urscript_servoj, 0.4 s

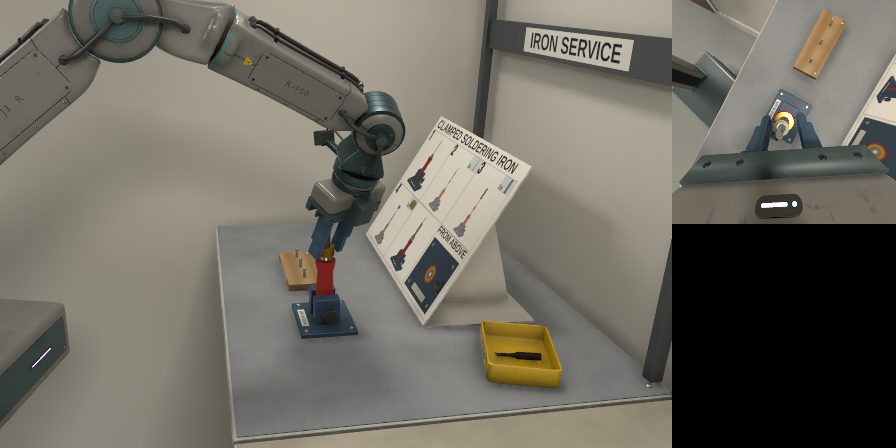R joints -28 43 -5 75 26 74 55, 550 315 132, -30 26 -92, 65 76 0, 36. Torso joints 487. Camera 630 -629 504, -7 94 -33, 100 8 3
servoj([-0.4903, 0.7536, -0.0959, 1.3107, 0.4477, 1.2938, 0.9574])
rq_move(170)
set_torso([0.487])

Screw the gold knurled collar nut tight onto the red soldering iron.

servoj([-0.5192, 0.9228, 0.0255, 0.9865, 0.0970, 1.6231, 0.2831])
